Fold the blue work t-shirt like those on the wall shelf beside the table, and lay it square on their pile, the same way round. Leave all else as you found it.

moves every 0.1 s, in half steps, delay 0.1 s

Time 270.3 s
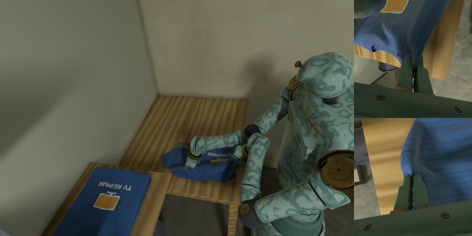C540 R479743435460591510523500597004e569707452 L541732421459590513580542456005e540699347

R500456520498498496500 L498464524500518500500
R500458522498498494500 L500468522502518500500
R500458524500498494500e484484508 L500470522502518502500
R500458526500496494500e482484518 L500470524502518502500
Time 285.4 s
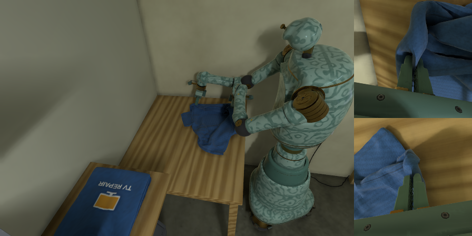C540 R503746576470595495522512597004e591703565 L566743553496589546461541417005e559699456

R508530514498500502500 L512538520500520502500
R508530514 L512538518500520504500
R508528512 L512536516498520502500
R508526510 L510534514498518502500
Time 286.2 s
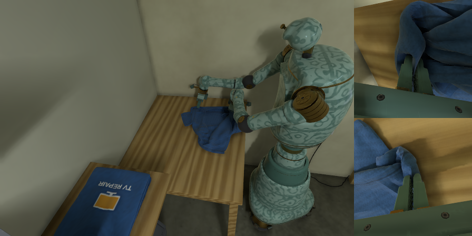C540 R506756580470595494522513597004e594705567 L569756559504589545442538428005e564700463

hold
hold
L502500500500500500510
L502500500500500500508
L502500500500500500512
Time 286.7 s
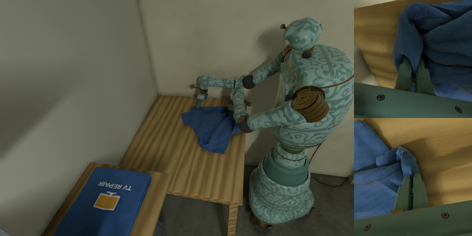C540 R506756580470595494522513597004e594705567 L569756559504589545442538428015e564700463

hold
R500498498498498500500 L500500498500500500514
hold
R502500500500500500500
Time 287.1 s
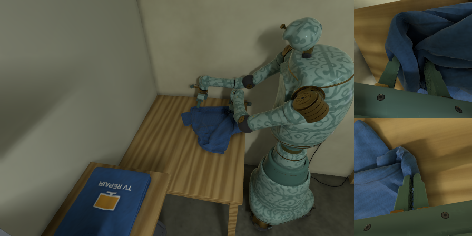C540 R506756580470595494522513597004e594705567 L570756559504589545442538428040e564700463

L500498500
hold
R500498500
hold
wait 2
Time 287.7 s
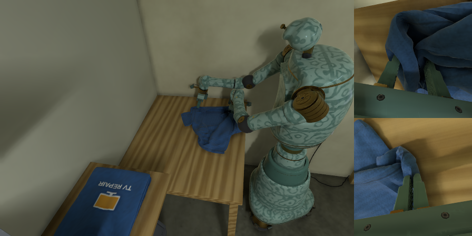C540 R506756580470595494522513597004e594705567 L569756559504589545442538428040e564700463

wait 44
L502490494
L500478488
L498468484
L498464482
L500464482
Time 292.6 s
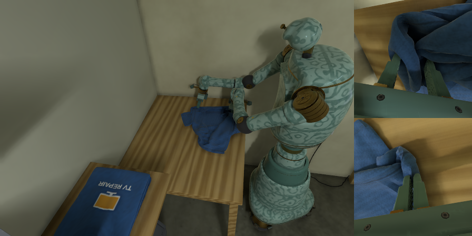C540 R506756580470595494522513597004e594705567 L569752557504589545442538428040e562700461

L500464482
L496462478498500500500
L493460468e480492476
L491460462498500500500
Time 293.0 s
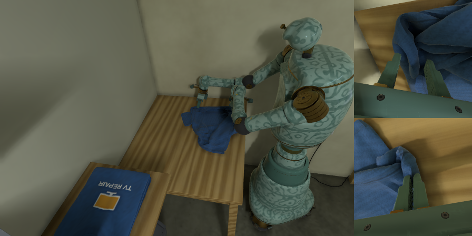C540 R506756580470595494522513597004e594705567 L569744553503589544442538428040e558698457

L489460458498500500500
L489458460496500500500
L489458460
L489458462
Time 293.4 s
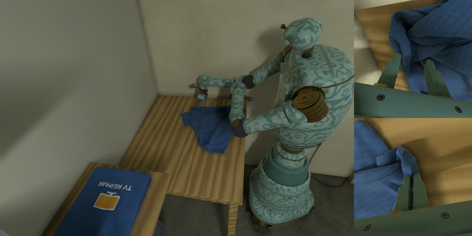C540 R506756580470595494522513597004e594705567 L566735545503590543442537427040e553695450

L489460460498500500500
L487460460
L489460460496500500500
L492468470
